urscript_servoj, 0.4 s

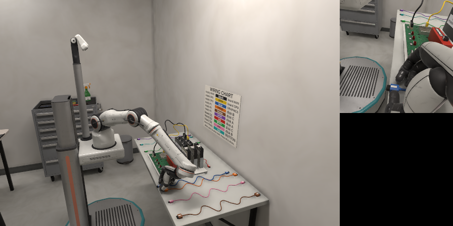R joints 56 68 60 -123 -123 96, 351 -388 6, -44 19 -88, 25 96 9, 11, tips 25 43 154, 25 90 157, 9 62 105, -14 57 94, -30 55 85. Torso joints 535. Base. Camera 36 -1452 814, 33 90 -29, 94 -34 -1
servoj([0.9718, 1.1938, 1.0485, -2.1419, -2.1497, 1.6736])
rq_move(234)
set_thumb([0.025, 0.043, 0.154])
set_index([0.025, 0.090, 0.157])
set_middle([0.009, 0.062, 0.105])
set_ring([-0.014, 0.057, 0.094])
set_little([-0.030, 0.055, 0.085])
set_torso([0.535])
set_base([0.000, 0.000, 0.0000])

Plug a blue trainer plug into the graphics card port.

servoj([0.9709, 1.1936, 1.0551, -2.1509, -2.1340, 1.6610])
set_thumb([0.025, 0.043, 0.155])
set_index([0.024, 0.090, 0.156])
set_middle([0.009, 0.062, 0.106])
set_base([0.000, 0.000, 0.0002])
